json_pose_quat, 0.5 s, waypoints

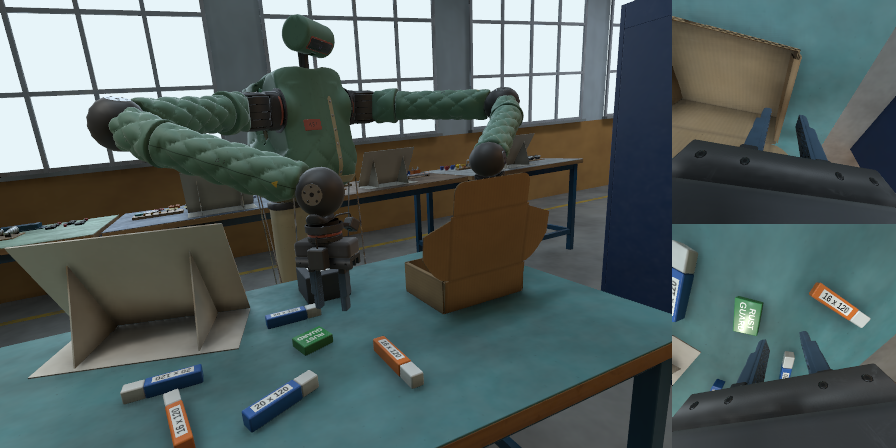R 810 -408 913, 4 -2 -100, 84 54 3, 44. L 801 106 917, 14 -3 -99, 21 98 0, 36. Base. Camera 1352 -713 1203, -83 51 -22, 54 84 -10
{"right": {"position": [0.810, -0.408, 0.913], "rotation": [0.023, 0.479, 0.878, 0.002], "gripper": 0.044}, "left": {"position": [0.801, 0.106, 0.917], "rotation": [0.069, 0.105, 0.992, -0.008], "gripper": 0.036}, "base": [0.000, 0.000, 0.000]}

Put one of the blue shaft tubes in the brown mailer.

{"right": {"position": [0.861, -0.536, 0.906], "rotation": [0.003, 0.630, 0.777, 0.002]}, "left": {"rotation": [0.069, 0.104, 0.992, -0.008]}}
